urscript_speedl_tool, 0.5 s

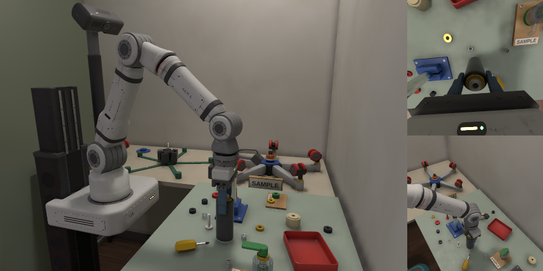R 55 359 714, -1 100 0, -31 0 -95, 50. Camera 465, 0 22 98, 100 1 0

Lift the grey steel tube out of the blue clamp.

speedl(in_tool([0.000, 0.001, 0.008, 0.00, 0.00, 0.00]), a=5)
rq_move(103)
